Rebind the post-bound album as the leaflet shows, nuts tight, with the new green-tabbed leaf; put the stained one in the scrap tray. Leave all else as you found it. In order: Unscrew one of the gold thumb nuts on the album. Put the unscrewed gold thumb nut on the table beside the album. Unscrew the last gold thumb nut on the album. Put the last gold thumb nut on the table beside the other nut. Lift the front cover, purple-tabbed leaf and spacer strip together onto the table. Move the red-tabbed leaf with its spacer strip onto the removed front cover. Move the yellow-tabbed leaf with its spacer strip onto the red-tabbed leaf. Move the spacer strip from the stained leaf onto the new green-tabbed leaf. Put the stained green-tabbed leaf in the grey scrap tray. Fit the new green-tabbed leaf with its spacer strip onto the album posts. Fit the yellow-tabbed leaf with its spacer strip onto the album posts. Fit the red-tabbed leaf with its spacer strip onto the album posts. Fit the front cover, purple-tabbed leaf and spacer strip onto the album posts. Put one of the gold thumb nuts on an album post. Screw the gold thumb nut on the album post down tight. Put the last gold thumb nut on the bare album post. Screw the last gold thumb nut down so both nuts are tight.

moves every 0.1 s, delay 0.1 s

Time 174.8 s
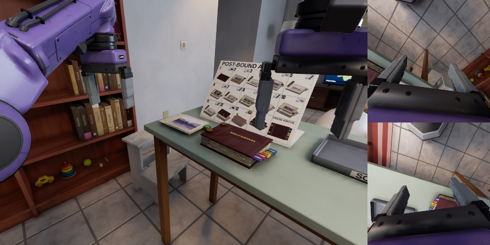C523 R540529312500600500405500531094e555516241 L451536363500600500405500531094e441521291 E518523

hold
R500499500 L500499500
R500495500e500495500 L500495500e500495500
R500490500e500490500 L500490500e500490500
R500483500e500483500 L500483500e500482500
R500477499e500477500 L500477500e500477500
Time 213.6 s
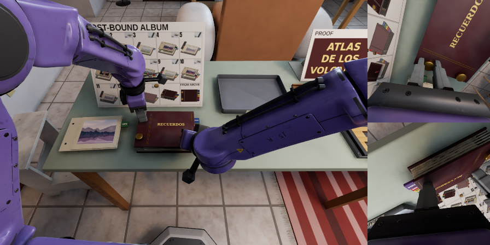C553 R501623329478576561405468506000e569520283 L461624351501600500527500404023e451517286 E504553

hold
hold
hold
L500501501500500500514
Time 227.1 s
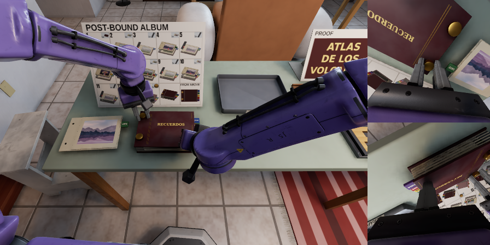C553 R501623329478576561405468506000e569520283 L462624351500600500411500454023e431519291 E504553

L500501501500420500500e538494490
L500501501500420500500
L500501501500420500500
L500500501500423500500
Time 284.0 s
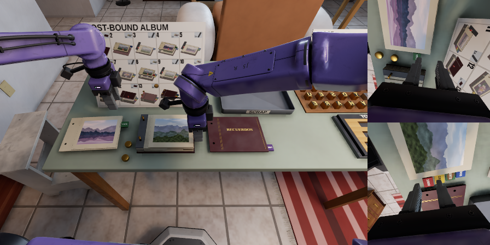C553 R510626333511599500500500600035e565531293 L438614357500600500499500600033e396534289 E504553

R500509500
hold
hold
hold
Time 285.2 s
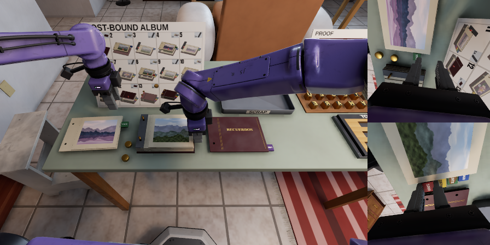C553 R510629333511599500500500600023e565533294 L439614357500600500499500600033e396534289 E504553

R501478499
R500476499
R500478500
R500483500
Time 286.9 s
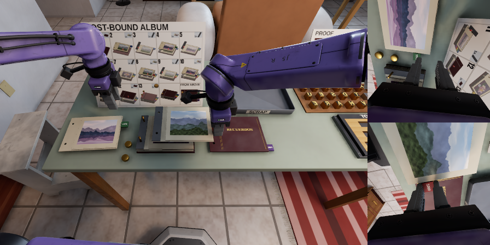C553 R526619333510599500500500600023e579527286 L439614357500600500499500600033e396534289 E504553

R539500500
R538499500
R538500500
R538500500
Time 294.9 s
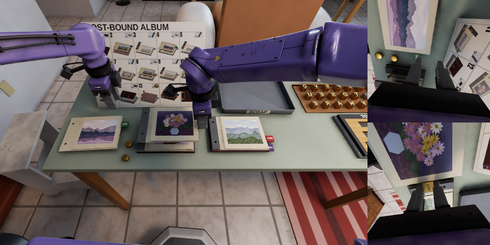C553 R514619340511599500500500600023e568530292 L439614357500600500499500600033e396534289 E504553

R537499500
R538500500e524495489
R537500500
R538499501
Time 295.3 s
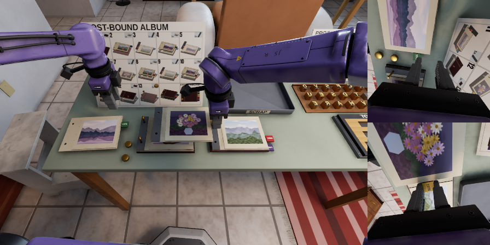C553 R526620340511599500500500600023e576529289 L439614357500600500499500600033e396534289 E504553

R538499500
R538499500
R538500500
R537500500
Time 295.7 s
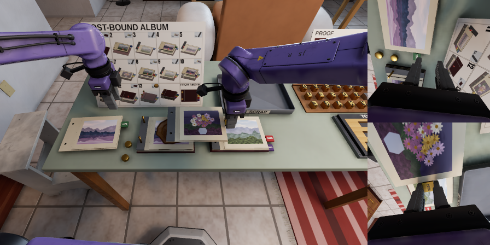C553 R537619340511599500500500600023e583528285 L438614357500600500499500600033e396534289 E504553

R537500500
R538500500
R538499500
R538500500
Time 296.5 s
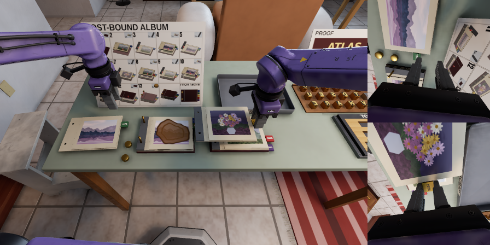C553 R559620340511599500500500600023e597529278 L438614357500600500499500600033e396534289 E504553

R535508501
R527517500
R518525500
R510529500
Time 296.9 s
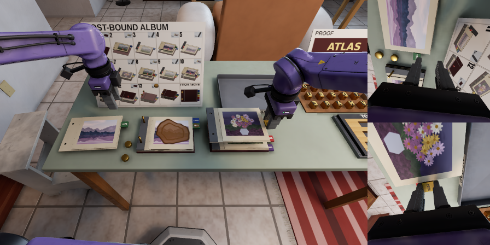C553 R570622340511599500500500600023e601530275 L438614357500600500499500600033e396534289 E504553

R504528500
R501521500
R500513500
hold
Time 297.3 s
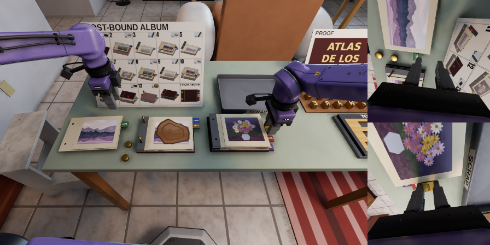C553 R573630340512599500500500600023e602534277 L438614357500600500499500600033e396534289 E504553

hold
hold
R500500500
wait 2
R500500500500500500515 L504500497500492500497
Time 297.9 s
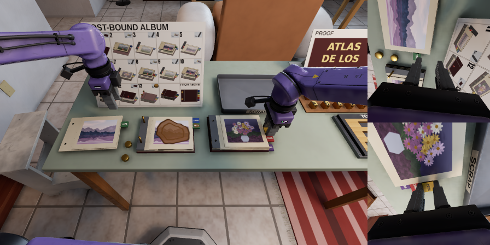C553 R572632340511599500500500600023e602534277 L438614357500600500499500600033e396534289 E504553

R500500500500500500512 L509501493500483500500
L514502489500473500507
R500499499 L518503486500466500500
R500493499 L520503485500462500500
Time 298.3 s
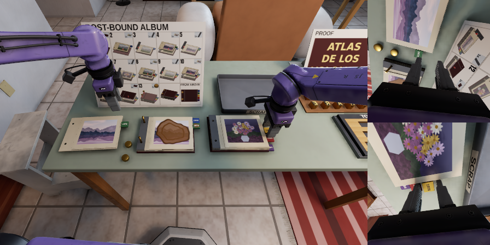C553 R573632340511599500500500600035e602534277 L441615355500600500482500598033e397532289 E504553

R500486499 L521503484500460500500e519482497
R500480500 L521503484500459500500
R500479500 L521503484500459500500
R500484500 L521503484500459500500
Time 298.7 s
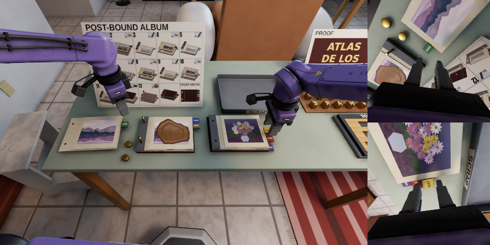C553 R572628340511599500500500600035e602533276 L447616351500600500444500583030e403526288 E504553

L521503484500459500500
L521503484500459500500
L521503485500458500500e528483494
L521503484500458499500
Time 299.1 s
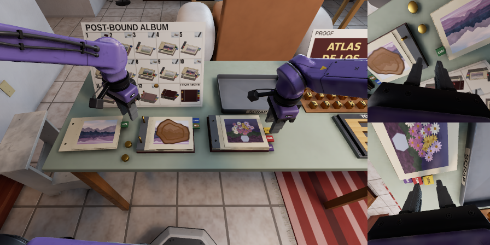C553 R572625340511599500500500600035e603532275 L454617346500600500415499552030e411520286 E504553

L520504485500459499500
L518508486500464499500
L515512488500470500500
L510520492499479500500
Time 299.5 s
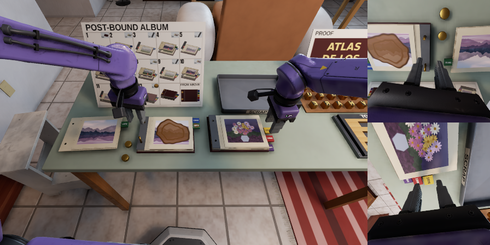C553 R572625340511599500500500600035e603532275 L459618341500600500401500514030e420515284 E504553

L506524495
L502521498
hold
hold
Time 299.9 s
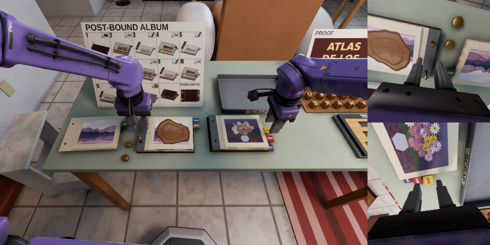C553 R572625340511599500500500600035e602532275 L462624340500600499400500499030e426515286 E504553

hold
hold
hold
L500508499
L500515499501501500500
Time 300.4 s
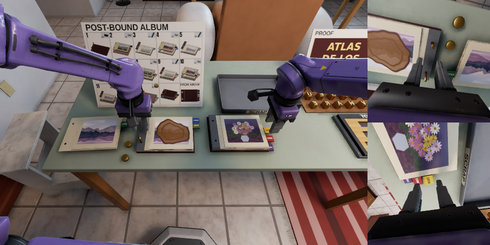C553 R572625340511599500500500600035e602532275 L461625340500600500400500499030e426516287 E504553

L500520499
L500519499
L500515500
hold
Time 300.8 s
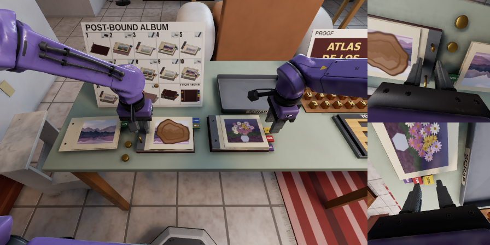C553 R572625340511599500500500600035e602532275 L461630339500600500400500500030e427517289 E504553

hold
hold
hold
L500500500500500500497
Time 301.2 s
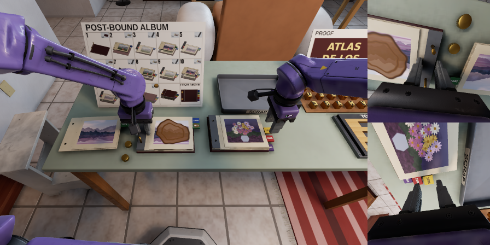C553 R572625340511599500500500600035e603532275 L461632340500600500400500500030e428518290 E504553

hold
L500500500500500500497
hold
L500499500500500500497
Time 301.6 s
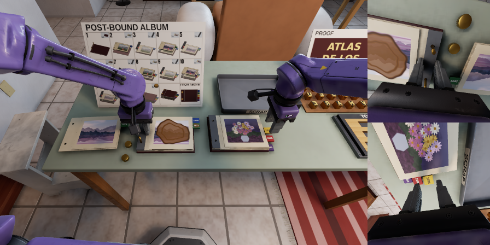C553 R573625340511599500500500600035e603532275 L461632340500600500400500500026e428518290 E504553

L500493499
L500485499
L500478499
L500475500e490492488
L500474500
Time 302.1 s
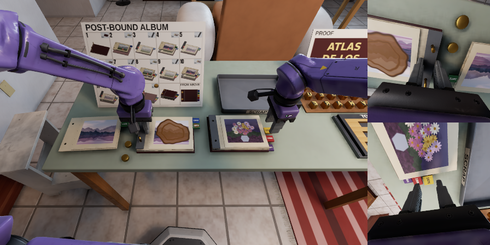C553 R572625340511599500500500600035e603532275 L461629339500600500400500500026e427517288 E504553

L500476500
L500482500
hold
L500495500
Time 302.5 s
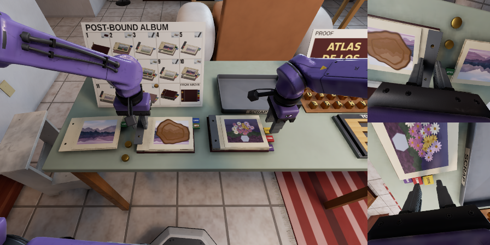C553 R573625340511599500500500600035e603532275 L461622339500600501400500500026e425515284 E504553

hold
hold
hold
L484500500
L467500499500499500500
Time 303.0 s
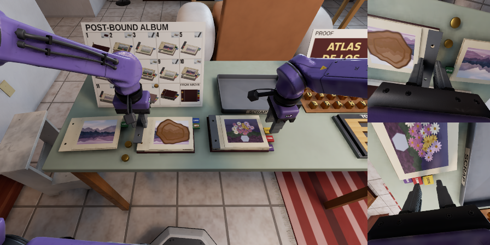C553 R573625340511599500500500600035e603532275 L461621339500600500400500500026e425514284 E504553

L447500499
L434500499500498500500
L427500498e456504481
L423500498
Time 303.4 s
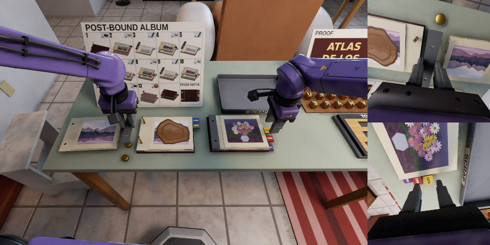C553 R572625340511599500500500600035e602532275 L449621339500600500400500499026e417514281 E504553

L422501498500498500500
L422501498
L421501498e462512479
L422501498500498501500e464514480
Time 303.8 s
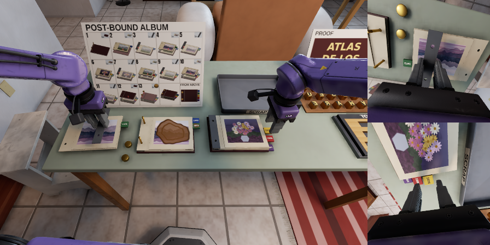C553 R573625340511599500500500600035e603532275 L426621339501600501400501498026e404516275 E504553

L426503498
L433508498
L451517499499499501500
L470526499
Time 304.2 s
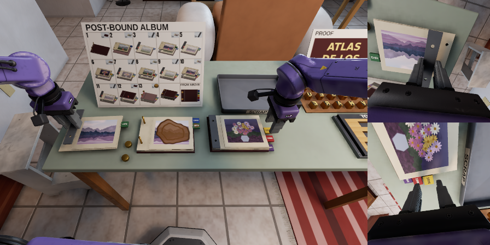C553 R573625340511599500500500600035e603532275 L404621339501600501400501496026e393520269 E504553

L486528500
L495525500
L498516500e496507506
hold
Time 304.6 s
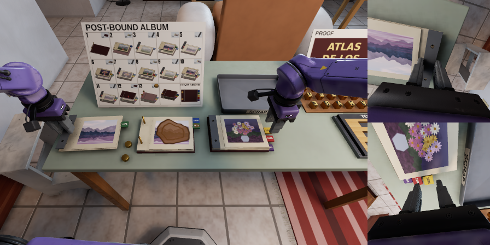C553 R573625340511599500500500600035e603532275 L397629339500600500400500495026e391524271 E504553

hold
hold
hold
L500501501
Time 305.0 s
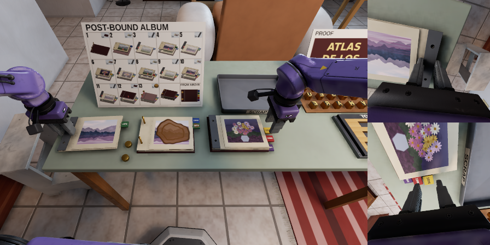C553 R573625340511599500500500600035e603532275 L397631339500600500400500495026e390525272 E504553

L500502501
hold
hold
hold
hold
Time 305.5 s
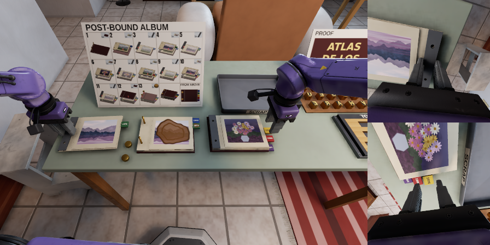C553 R573625340511599500500500600035e603532275 L397632339500600500400500495026e390526272 E504553

R498489500
R492480501 L500500500500500500505
R475477503
R457481504
R441489505
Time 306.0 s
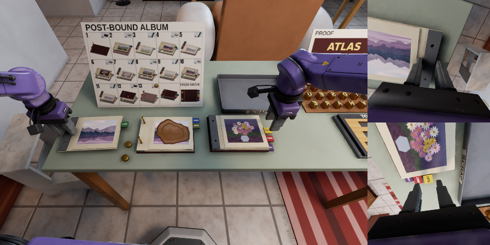C553 R571621341511599500500500600035e602530274 L396632339500600500400500495031e390526273 E504553

R432495506 L500499500
R429499507e457497528 L500489500
R427500507 L503478500501502500500
R427500507 L510472502501509500500
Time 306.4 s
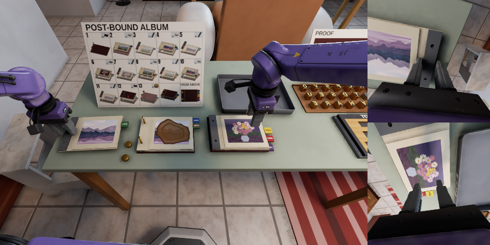C553 R553618342512599500500500600035e592529281 L397631339500600500400500495031e390525272 E504553

R426500506 L520474503502519500500
R426500507 L530482506502529500500
R428502507 L538490508502536500500e496505502
R434507507 L543496510502540499500
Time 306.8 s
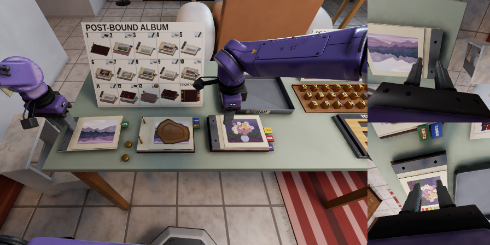C553 R531618345512599500500500600035e577530289 L401624340500600502400500510031e390523269 E504553

R443513505 L545499510503542499500
R460521504 L545500510503543499500
R476525502 L546499509503543498500
R490521501e489510507 L546500508502543498500
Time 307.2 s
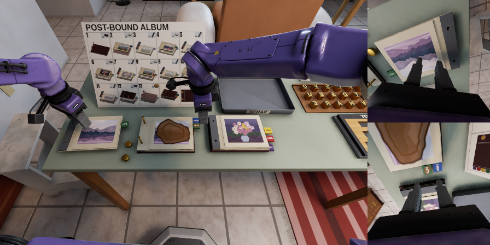C553 R513621346512599500500500600035e564534295 L414623343502600504413500550031e390526272 E504553

L547499508502543497500
R499506500 L546500509502543497500e500515520
L546500509502543497500e501516521
L544500508502542497500
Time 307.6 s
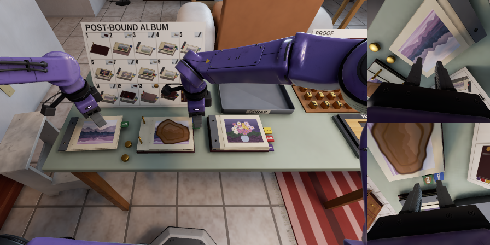C553 R510626347511599500500500600035e561536297 L428623345506600504444500583031e389529277 E504553

L542502507501540497505
L535506506501533497500
L526510504501524497500
L516510502
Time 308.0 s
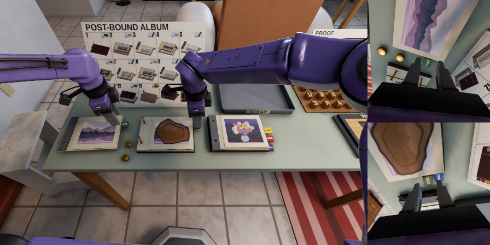C553 R510626347511599500500500600035e561536297 L440623347509600502483500599036e391533284 E504553

hold
hold
hold
hold
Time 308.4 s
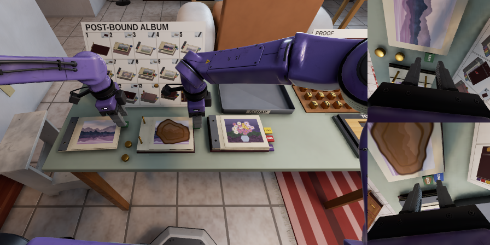C553 R510626347511599500500500600035e561536297 L444626348511599501495499600036e392535287 E504553

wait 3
R500507500
R500515499500499500500
R500520499
R500519500
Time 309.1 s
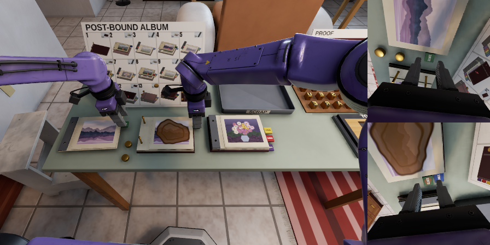C553 R510628347511599500500500600035e561537297 L444626348512599501494499600036e392535287 E504553

R500514500
R500509500
hold
hold
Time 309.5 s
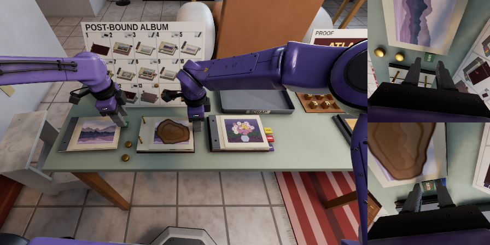C553 R510633347511599500499500600035e561540298 L444626348512599501494499600036e392535287 E504553

hold
R500500500500500500478
hold
hold
